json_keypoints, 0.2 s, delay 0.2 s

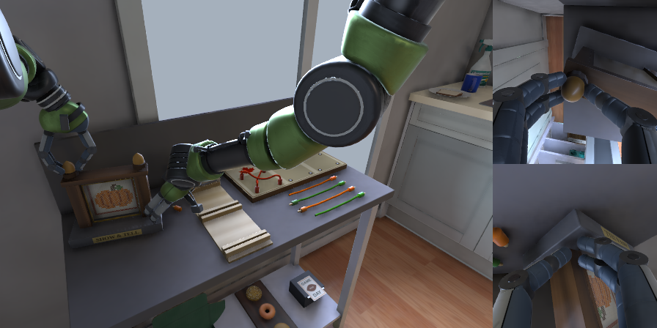R 585 15 47, 39 48 -79, -60 78 17, 6, tips 0 -12 145, 12 11 147, -12 11 146. L 664 174 195, 1 17 -99, -4 -99 -17, 18, tips 0 17 144, 12 -18 146, -12 -17 146. Base. Camera -40 125 518, 75 -46 -48, -52 -85 1
{"right": {"points": [538.2, -42.1, 140.9, 593.3, 5.0, 44.4, 577.6, 25.4, 48.9], "thumb": [0.0, -12.3, 145.1], "index": [11.5, 11.3, 146.6], "middle": [-11.5, 10.7, 146.2]}, "left": {"points": [662.4, 153.5, 312.9, 662.9, 155.0, 191.4, 664.4, 192.2, 197.8], "thumb": [0.0, 17.2, 144.5], "index": [11.5, -17.9, 146.4], "middle": [-11.5, -17.4, 146.0]}, "base": [0.0, 0.0, 0.000]}

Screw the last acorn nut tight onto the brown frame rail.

{"right": {"points": [536.4, -42.1, 133.1, 592.8, 2.3, 35.8, 574.9, 25.8, 40.7], "thumb": [0.0, -12.5, 145.2], "index": [11.5, 17.8, 150.0], "middle": [-11.5, 11.0, 146.2]}, "left": {"points": [644.7, 167.4, 310.9, 651.7, 171.1, 190.6, 672.4, 180.2, 194.3], "thumb": [0.0, 9.1, 141.7], "index": [11.5, -10.5, 144.4], "middle": [-11.5, -12.1, 144.2]}}
